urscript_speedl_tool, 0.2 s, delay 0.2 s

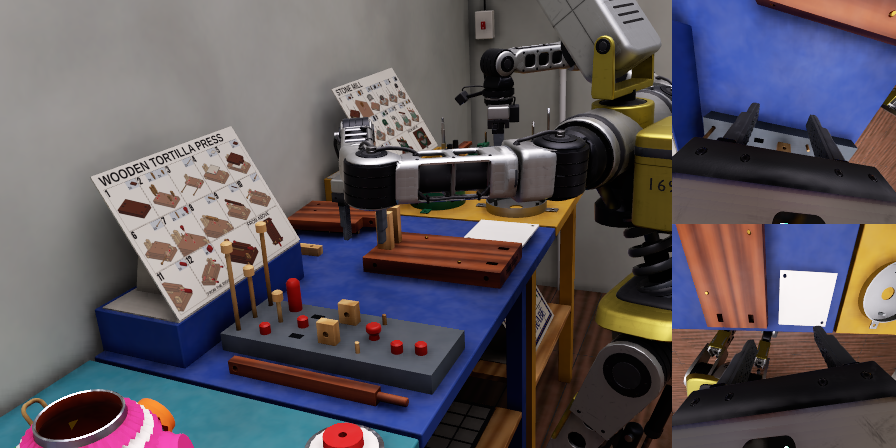R 341 411 1582, 0 100 0, 23 0 97, 79. L 14 489 1337, 0 100 1, 88 1 -47, 66. Base. Camera 643, -3 33 95, 100 9 0

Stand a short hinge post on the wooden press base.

speedl(in_tool([0.000, 0.000, 0.000, 0.00, 0.00, 0.00]), a=5) # right
rq_move(71) # right
speedl(in_tool([-0.258, 0.058, 0.033, -0.03, -0.01, 0.04]), a=5) # left
rq_move(101) # left
set_base([0.000, 0.000, 0.00])
